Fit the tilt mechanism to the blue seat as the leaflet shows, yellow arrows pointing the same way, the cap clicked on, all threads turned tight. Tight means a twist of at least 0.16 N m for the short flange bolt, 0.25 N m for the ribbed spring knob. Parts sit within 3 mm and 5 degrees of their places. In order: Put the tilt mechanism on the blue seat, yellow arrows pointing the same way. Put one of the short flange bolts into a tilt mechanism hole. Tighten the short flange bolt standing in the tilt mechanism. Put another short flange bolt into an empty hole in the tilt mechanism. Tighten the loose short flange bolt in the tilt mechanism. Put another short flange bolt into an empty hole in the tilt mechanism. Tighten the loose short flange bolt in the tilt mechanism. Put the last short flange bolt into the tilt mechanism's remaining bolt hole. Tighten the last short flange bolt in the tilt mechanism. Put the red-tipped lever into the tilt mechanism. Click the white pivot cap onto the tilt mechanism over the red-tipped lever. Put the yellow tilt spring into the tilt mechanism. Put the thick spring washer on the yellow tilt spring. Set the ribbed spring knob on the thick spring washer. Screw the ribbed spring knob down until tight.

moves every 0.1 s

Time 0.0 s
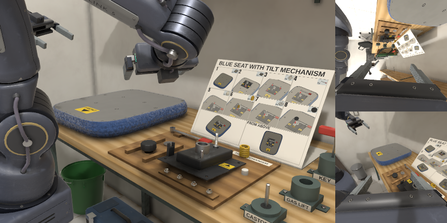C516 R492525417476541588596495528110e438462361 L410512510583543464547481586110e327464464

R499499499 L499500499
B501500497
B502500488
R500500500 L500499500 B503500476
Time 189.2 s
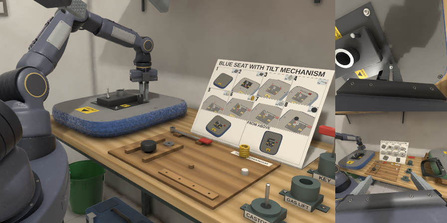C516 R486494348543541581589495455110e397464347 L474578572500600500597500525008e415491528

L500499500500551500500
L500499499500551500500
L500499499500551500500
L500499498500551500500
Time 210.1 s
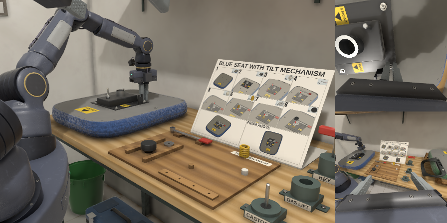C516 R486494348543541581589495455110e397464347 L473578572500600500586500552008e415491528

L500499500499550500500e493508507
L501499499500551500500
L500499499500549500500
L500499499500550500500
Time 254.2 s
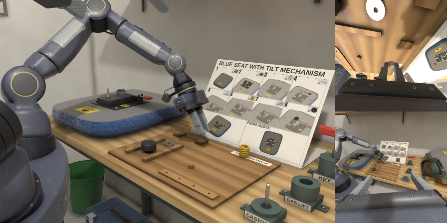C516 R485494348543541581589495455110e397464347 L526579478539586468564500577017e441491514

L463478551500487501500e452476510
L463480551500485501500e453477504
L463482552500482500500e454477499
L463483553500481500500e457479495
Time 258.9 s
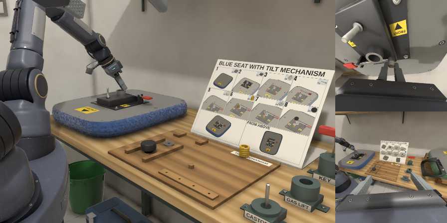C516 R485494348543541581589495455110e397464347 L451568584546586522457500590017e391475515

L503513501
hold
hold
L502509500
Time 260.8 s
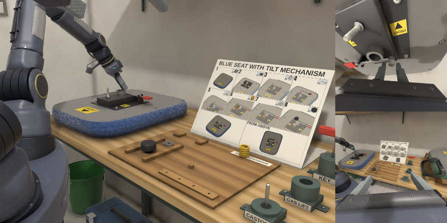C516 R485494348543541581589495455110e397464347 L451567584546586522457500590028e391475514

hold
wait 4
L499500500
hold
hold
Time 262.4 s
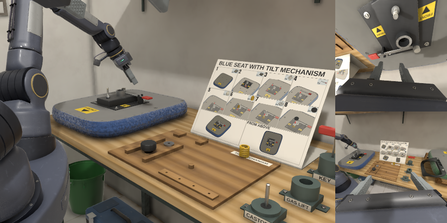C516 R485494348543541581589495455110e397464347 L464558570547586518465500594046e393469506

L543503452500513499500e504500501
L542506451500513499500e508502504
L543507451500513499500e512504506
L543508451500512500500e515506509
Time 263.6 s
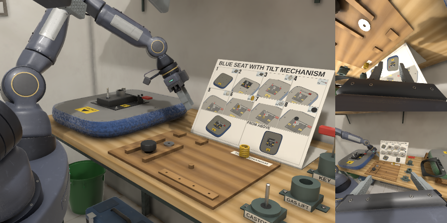C516 R485494348543541581589495455110e397464347 L522569504550586490519500598046e423477509

L542509451500511499500e543512486
L541509452500512499500
L539510454500512499500
L535510458500512499500
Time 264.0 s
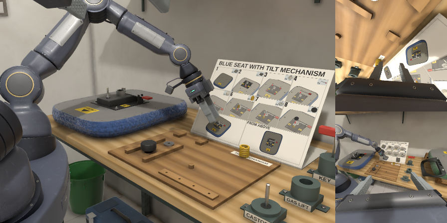C516 R486494348543541581589495455110e397464347 L540573483548585481537500593046e442484504

L531510462499511499500
L526509469499508499500
L523509474500505499500
L522510475500504499500e523519489
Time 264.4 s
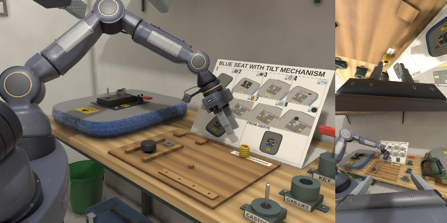C516 R486494348543541581589495455110e397464347 L550577471547585476546500589046e454492499

L520511477500503500500e521520490
L516510481500503500500
L511508487500503499500
L505504493
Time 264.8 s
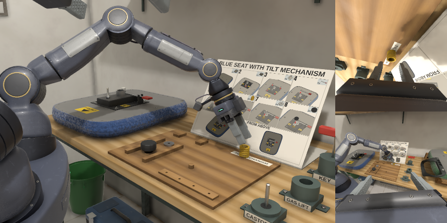C516 R486494348543541581589495455110e397464347 L558583462545585473551500586046e462499495

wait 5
L499499501
hold
L499499501
hold
hold
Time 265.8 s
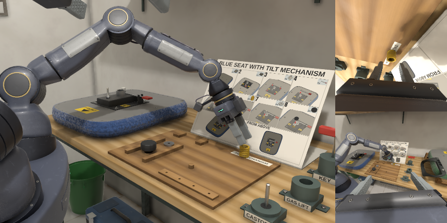C516 R486494348543541581589495455110e397464347 L558582462546585473551500586046e462500495

hold
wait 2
L499493500
L499489500
L500495500
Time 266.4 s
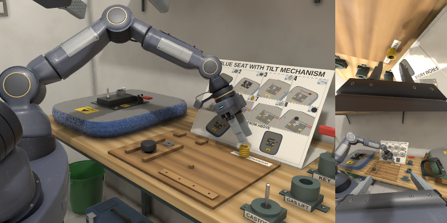C516 R485494348543541581589495455110e397464347 L558580462546585473551500586046e461499494

L500506499
L500507500
L499502500
hold
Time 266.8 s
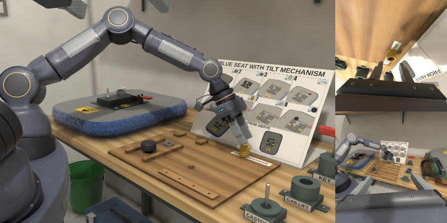C516 R486494348543541581589495455110e397464347 L558582462546585473551500586046e462500494

hold
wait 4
L499504501
L498509501
L498514501
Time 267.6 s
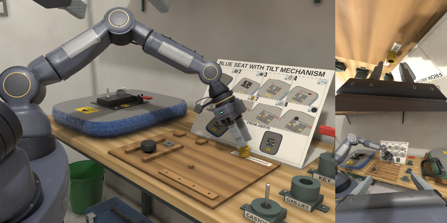C516 R486494348543541581589495455110e397464347 L558585462546585473551500586046e462500494

L498517500
L499515500
L499510500
L499505500
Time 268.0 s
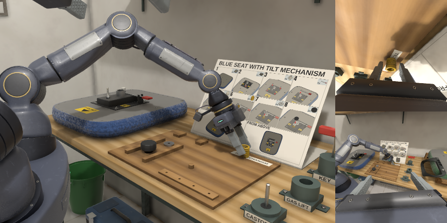C516 R486494348543541581589495455110e397464347 L558590462546585473551500586046e464503494

hold
hold
L499499500500501500460
L499499500500500500460
L499499500500500500460
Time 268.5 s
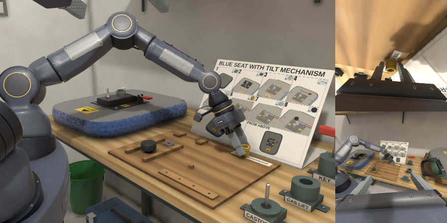C516 R486494348543541581589495455110e397464347 L558591462545585473551500586033e464504494

L499498500500500500460
hold
hold
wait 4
L499492501
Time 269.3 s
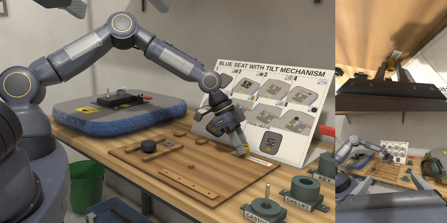C516 R486494348543541581589495455110e397464347 L558591462545585473551500586029e464504494

L496485503
L485483511500497500500
L473486521500494500500
L462485530500491500500
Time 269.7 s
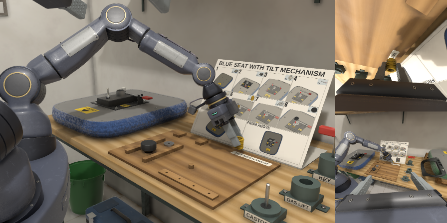C516 R486494348543541581589495455110e397464347 L554586465546585475548500588029e458496497

L456484536500490500500
L453482539500490500500
L453482537500491501500
L453481537500490501500e458471503
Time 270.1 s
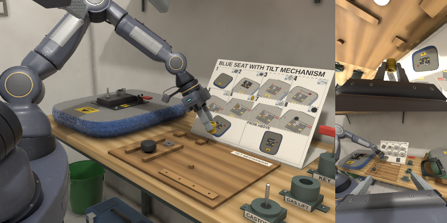C516 R485494348543541581589495455110e397464347 L533578483550585482533500594029e440482502

L453480537500489500500e456473499
L453479538500488500500
L453479538500487501500
L454479538500488501500
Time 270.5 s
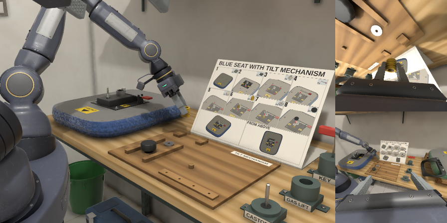C516 R485494348543541581589495455110e397464347 L513569499552585491516500599029e420471501

L453479538500488500500
L454479538500489500500
L453478538500489501500
L452480538500488501500
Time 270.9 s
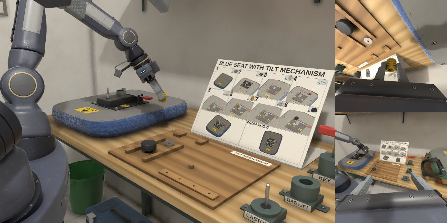C516 R485494348543541581589495455110e397464347 L492560516553585500499500600029e400465498

L453483537500488500500
L452485539500488500500
L452487540500488500500
L451491539500488500500
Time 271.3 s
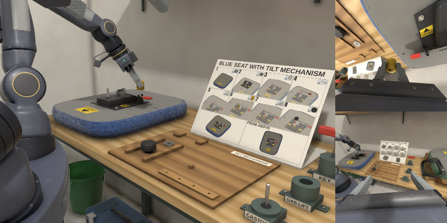C516 R485494348543541581589495455110e397464347 L472553533552585510480501598029e386463490

L451495538500489501500
L450498540500489501500
L451501539500489500500
L456503535501490500500
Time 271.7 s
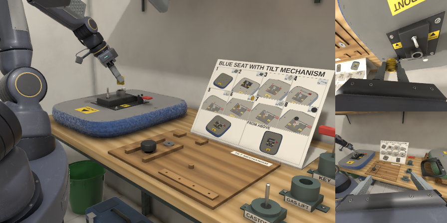C516 R485494348543541581589495455110e397464347 L451552549550585518465501594029e381462486

L462505530501491500500
L474505521500494501500
L483504513500496501500
L492502506
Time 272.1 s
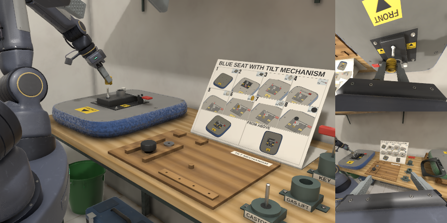C516 R485494348543541581589495455110e397464347 L439555559547585523456500590029e383462487

hold
hold
hold
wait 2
L501499499
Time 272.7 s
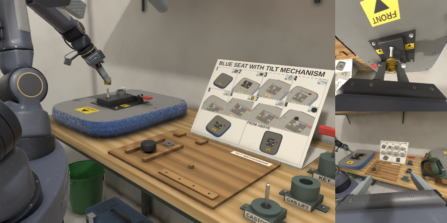C516 R485494348543541581589495455110e397464347 L438555560547585523455500589029e383462487

hold
L500500499
hold
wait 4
L499504499
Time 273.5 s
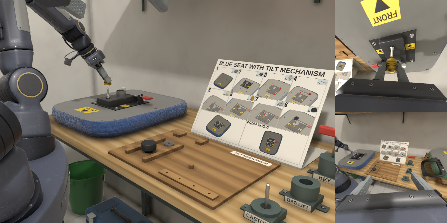C516 R485494348543541581589495455110e397464347 L438555560547585523455500589029e383462487

L499510499
L499517499
L500521499
L500521499
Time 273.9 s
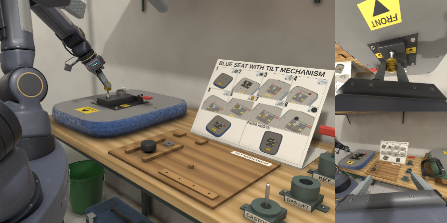C516 R485494348543541581589495455110e397464347 L438561559547585523455500589029e386463490

L499519499
L499514500
L499510500
hold
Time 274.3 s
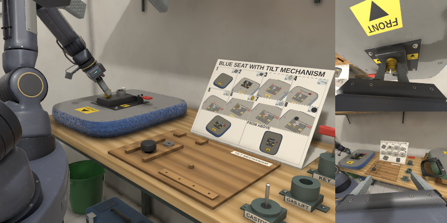C516 R485494348543541581589495455110e397464347 L438568559547585523455500589029e390464494

hold
hold
L500499500500500499513
hold
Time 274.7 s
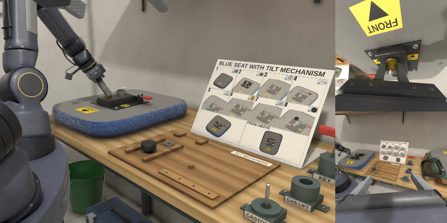C516 R485494348543541581589495455110e397464347 L438569559548585523455500589029e390464494

hold
hold
L500500499
hold
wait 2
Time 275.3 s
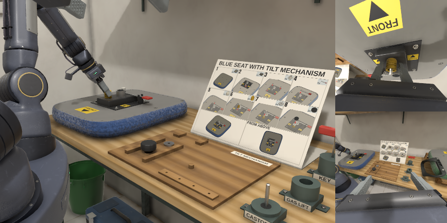C516 R485494348543541581589495455110e397464347 L438569559548585523455500589042e390464494

L500491500
L500482500500500500506
L501475498500501500500
L503469496500503501500
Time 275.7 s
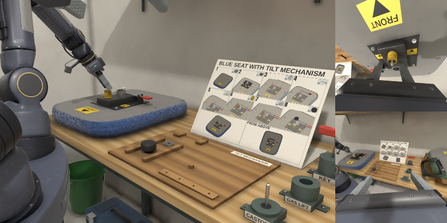C516 R485494348543541581589495455110e397464347 L438560559548585523456500590048e386463490

L508460491500507501500
L515455483500511501500
L527470469499513502500
L538490456499515503500
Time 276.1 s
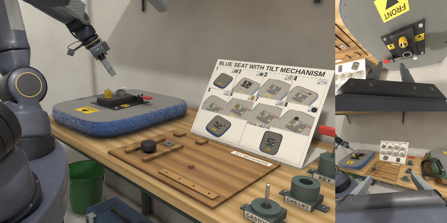C516 R485494348543541581589495455110e397464347 L447546549548586514472500596048e378462483

L544508450499518503500
L543517451499519502500
L542522451499518502500
L541525452500516502500
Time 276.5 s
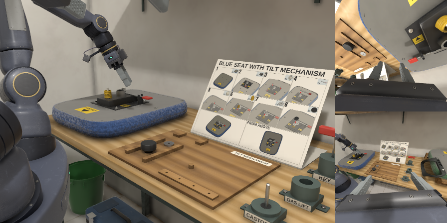C516 R485494348543541581589495455110e397464347 L466554527547588501498500600048e382462487

L540526454500515501500
L540527454500515501500
L539528455501515501500
L539529455501516501500
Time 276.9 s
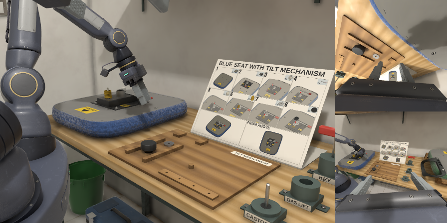C516 R485494348543541581589495455110e397464347 L483566507544590492521499598048e396464496

L534528460500516502500
L530527465500515502500e544513517
L524525471500511502500e538513512
L519523477500506501500e534512506
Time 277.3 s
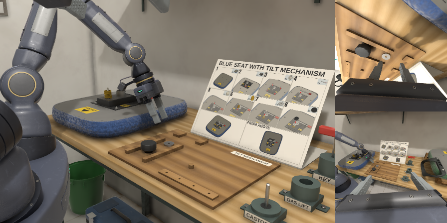C516 R486494348543541581589495455110e397464347 L494576494539591484538500592048e415469502

L518524479500505501500
L516523482500505501500
L511521487500505500500
L507516491501504500500
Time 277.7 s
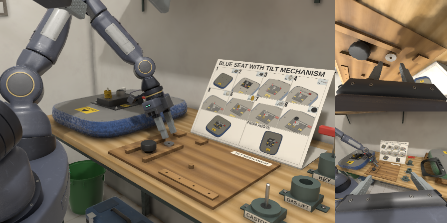C516 R486494348543541581589495455110e397464347 L502588486536592481546500589048e428475503

L502509496500502500500
hold
L499499500
hold
hold
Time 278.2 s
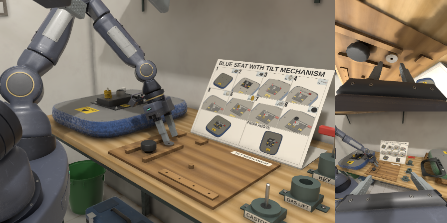C516 R486494348543541581589495455110e397464347 L502589485535592481547500588048e431476503

hold
hold
hold
L498499501
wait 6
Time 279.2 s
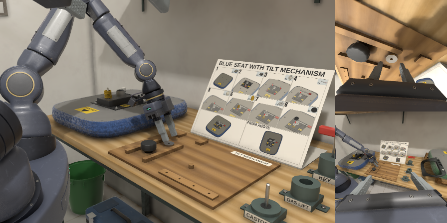C516 R486494348543541581589495455110e397464347 L502589485535592481547500588048e430476504

L499505500
L499511500
L499512500
L500509500501500500500
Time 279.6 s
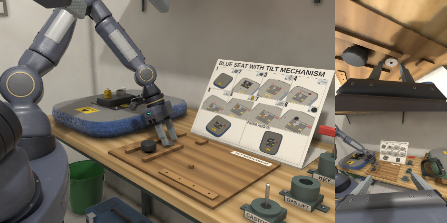C516 R486494348543541581589495455110e397464347 L502593485535592481547500588048e433478504

hold
hold
L499500500500500500460
L499500500500500500460
L499500500500500500460
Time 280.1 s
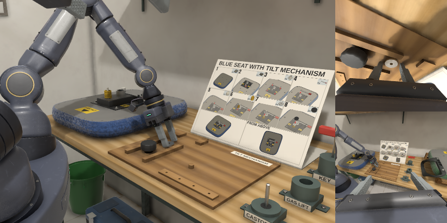C516 R486494348543541581589495455110e397464347 L502594485535592481547500588048e434478504

hold
L499500501500500500462
hold
L500500500
hold
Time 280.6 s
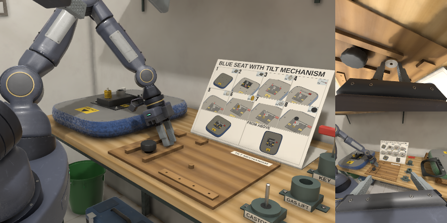C516 R485494348543541581589495455110e397464347 L502594485535592481547500588034e434478504

hold
hold
L499492501
L497483503500499500500
L492470508500495499500
